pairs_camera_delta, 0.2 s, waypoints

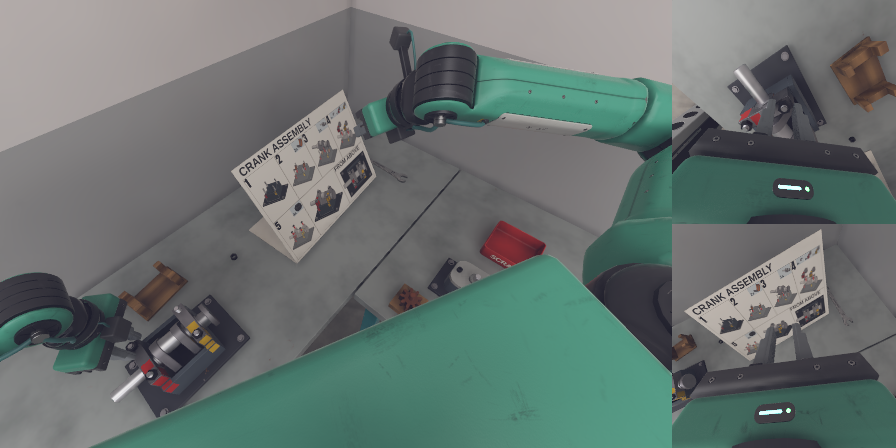R 61 -189 540, -36 -7 93, 86 -42 30, 25. L -390 231 520, 0 59 81, -13 -80 58, 25. Base. Head -22 54. Camera 682, 0 -59 -81

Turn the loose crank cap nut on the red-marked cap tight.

R: position x=+0 y=+0 z=+0 rotation rx=+0.0 ry=+0.0 rz=+0.0 | L: position x=+0 y=+0 z=+0 rotation rx=+0.0 ry=+0.0 rz=-0.1 grip=-25 | base forward=+0 left=+0 turn_left=+0.0 | head pan=-0.1 tilt=+0.0
